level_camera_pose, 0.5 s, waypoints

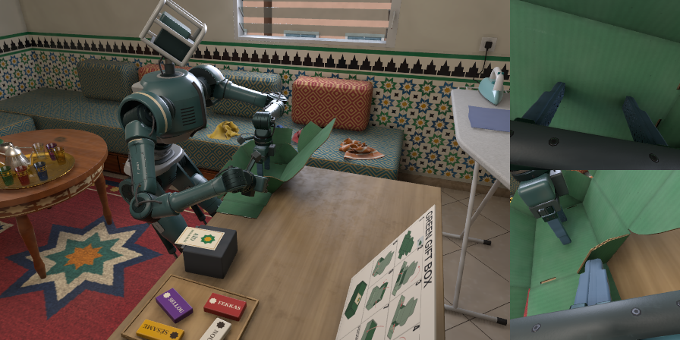R 9 656 1139, 38 50 77, 90 -1 -44, 0. L 20 710 1323, 1 100 0, 31 0 95, 79. Base. Camera 725, -1 47 88, 100 2 0
R502664535538550577590499456000 L505678581501600500531500595079 B500500500

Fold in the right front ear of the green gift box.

R479669531544535583589499454000 L505680581501600501530499595080
